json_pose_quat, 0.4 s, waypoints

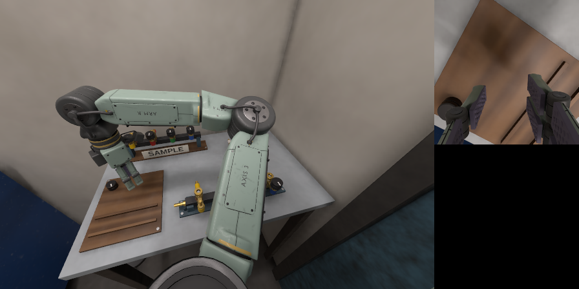R 598 154 86, -1 0 -100, -87 -49 1, 44. Base. Camera 238 -26 467, 73 -23 -64, -30 -95 0
{"arm": {"position": [0.598, 0.154, 0.086], "rotation": [0.003, 0.864, -0.504, -0.002], "gripper": 0.044}, "base": [0.000, 0.000, 0.000]}

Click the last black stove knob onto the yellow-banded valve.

{"arm": {"position": [0.649, 0.245, 0.058], "rotation": [-0.003, 0.830, -0.558, 0.000]}}
